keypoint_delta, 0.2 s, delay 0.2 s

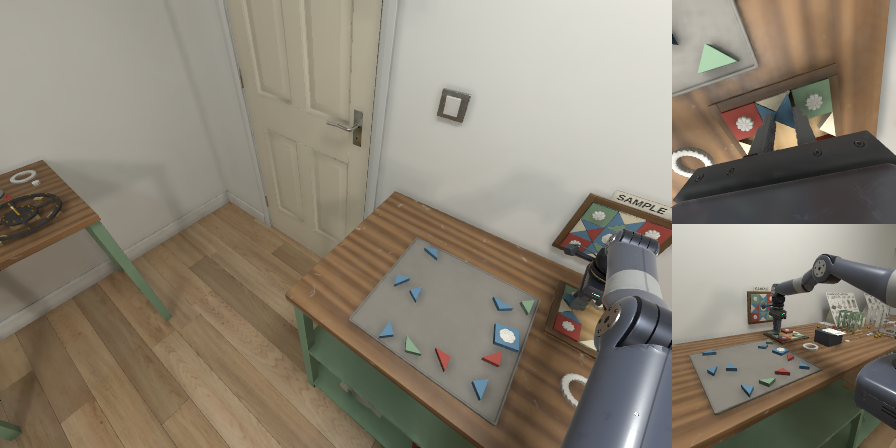R 654 713 437, 7 100 4, 63 -7 77, 27. Base. Camera 771, 0 70 72, 100 0 0

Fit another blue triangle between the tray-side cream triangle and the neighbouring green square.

R511505496504499504497500497 B500500500
